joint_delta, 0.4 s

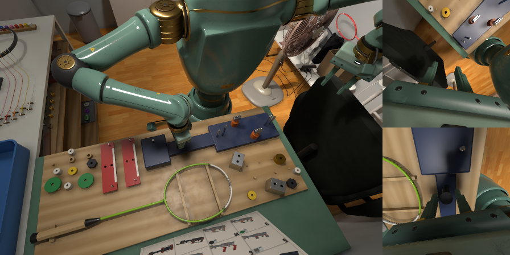R joints 99 69 -108 134 -132 93 120, 358 -282 93, -1 -2 -100, -99 -16 1, 41. L joints 142 51 -113 122 149 -104 38, 402 218 302, 0 1 -100, -87 -50 -1, 42. Torso joints 266. Base. Camera 658 -339 733, -46 16 -87, 28 96 3

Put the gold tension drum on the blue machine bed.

R540454548503546559516500 L499500500499499500499500 B500500500
